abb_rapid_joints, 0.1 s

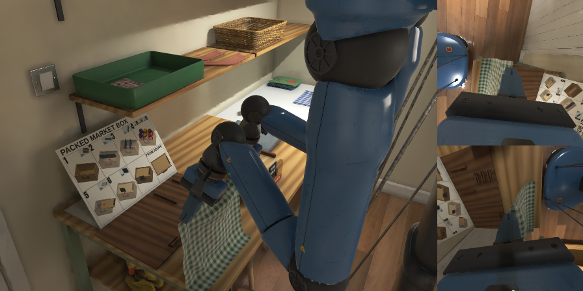R joints -25 -7 125 -6 -104 -67, 400 -91 255, 26 0 -97, -97 -1 -26, 2. L joints -30 -8 125 -26 -107 -67, 399 141 266, 32 30 -90, 94 0 34, 2. Torso joints 836. Base. Camera 3 654 815, 45 -75 -48, -86 -52 0
T_ROB_R: MoveAbsJ [-25.2,-7.1,124.7,-6.3,-104.0,-67.5], vmax, fine, tool0;
T_ROB_R: g_MoveTo 1.7;
T_ROB_L: MoveAbsJ [-29.7,-8.2,125.2,-25.9,-106.7,-67.1], vmax, fine, tool0;
T_ROB_L: g_MoveTo 1.7;
Set_torso [836.4];
Set_base [0.0,0.0,0.0];

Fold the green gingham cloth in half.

T_ROB_R: MoveAbsJ [-22.8,-3.2,119.0,-4.7,-104.1,-69.2], vmax, fine, tool0;
T_ROB_R: g_MoveTo 0.0;
T_ROB_L: MoveAbsJ [-27.0,-4.7,119.9,-24.3,-106.3,-69.0], vmax, fine, tool0;
T_ROB_L: g_MoveTo 0.8;
Set_base [0.0,0.1,0.0];
